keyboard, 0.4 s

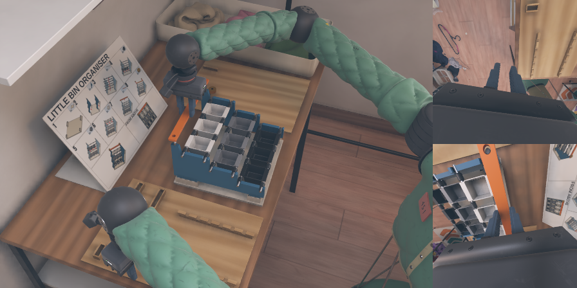R -90 897 976, 0 100 0, -95 0 32, 21. L -170 879 468, 0 100 0, 60 1 80, 22. Camera 1105, 0 73 69, 100 0 0

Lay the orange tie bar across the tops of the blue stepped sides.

R> a1 f10 s1 x21
